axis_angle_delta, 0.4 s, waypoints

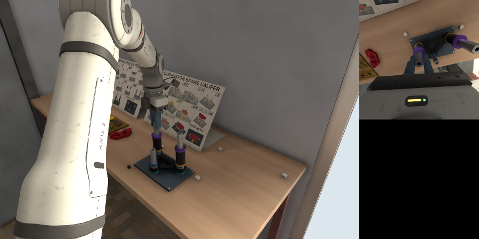R 558 317 161, 0 0 -100, -29 -96 0, 21. Base. Camera 46 -217 571, 68 56 -47, 63 -78 -1

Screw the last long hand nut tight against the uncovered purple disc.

position: 0.1 -0.1 0.0; rotation: 0.02 -0.01 -1.00 6.4; gripper: 1.4
base: 0.0 0.0 0.0
